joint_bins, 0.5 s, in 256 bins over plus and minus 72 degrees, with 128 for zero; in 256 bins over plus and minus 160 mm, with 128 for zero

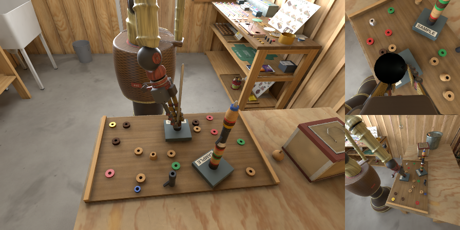R joints -21 10 49 96 59 23 -114, 486 274 79, 6 38 -92, 99 -17 -1, 31. Torso joints 266. Camera 1018 332 622, -72 -10 -69, -18 98 4

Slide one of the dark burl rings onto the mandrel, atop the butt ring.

128 129 130 126 129 128 127 79 128
